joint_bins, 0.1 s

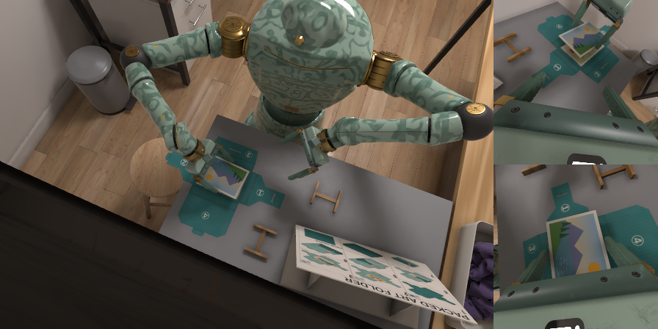R joints 113 62 -95 112 -83 63 -53, 541 -170 59, 13 63 -77, 98 -19 0, 104. L joints 147 41 -123 140 -131 30 54, 458 23 115, 35 -68 -64, -89 -46 0, 110. Torso joints 145. Base. Camera 850 -17 1075, -33 -8 -94, -26 97 1

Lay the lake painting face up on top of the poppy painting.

126 127 127 126 128 129 124 233 128 128 128 128 128 128 128 255 128 128 128 128
